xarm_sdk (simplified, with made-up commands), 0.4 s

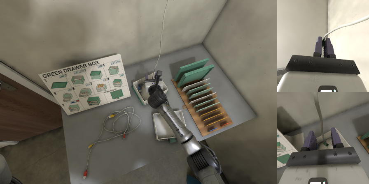R 606 59 162, 87 38 -32, 40 -92 0, 45. L 575 70 1179, 64 -39 67, 68 68 -25, 10. Base. Head 17 66. Camera 217 18 802, 39 12 -91, 29 -96 0
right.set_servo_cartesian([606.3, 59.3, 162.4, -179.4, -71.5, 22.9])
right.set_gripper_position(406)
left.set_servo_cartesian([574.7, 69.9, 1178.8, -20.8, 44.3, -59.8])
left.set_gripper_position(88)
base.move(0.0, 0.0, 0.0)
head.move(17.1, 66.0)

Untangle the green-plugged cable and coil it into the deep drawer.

right.set_servo_cartesian([609.5, 59.1, 190.8, -179.4, -71.5, 22.9])
right.set_gripper_position(271)
left.set_servo_cartesian([574.7, 69.9, 1178.9, -20.8, 44.3, -59.8])
left.set_gripper_position(0)
base.move(0.1, -0.1, 0.0)
